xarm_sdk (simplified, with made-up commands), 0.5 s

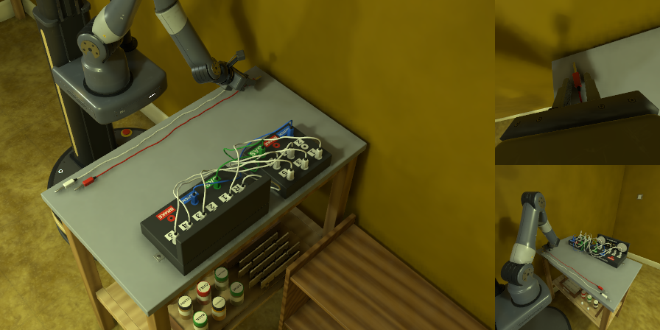R 387 330 831, 0 79 -61, 100 0 0, 27. Base. Camera 1470 -730 2144, -47 46 -75, 68 73 2
arm.set_servo_cartesian([387.1, 330.1, 830.8, 179.9, -52.4, 90.0])
arm.set_gripper_position(207)
base.move(0.0, 0.0, 0.0)

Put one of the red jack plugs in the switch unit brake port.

arm.set_servo_cartesian([387.2, 339.2, 815.0, 179.8, -52.4, 90.0])
base.move(-0.1, -0.1, 0.0)
